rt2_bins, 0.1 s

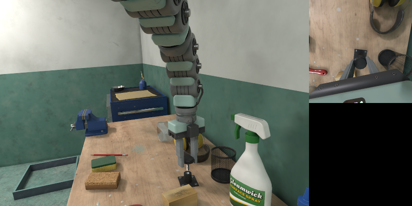R 496 413 80, 0 0 -100, 93 38 0, 40. Base. Camera 379 -200 434, 3 97 -23, 100 -5 -7

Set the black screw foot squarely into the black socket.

0 128 128 128 128 128 128 184 128 128 128
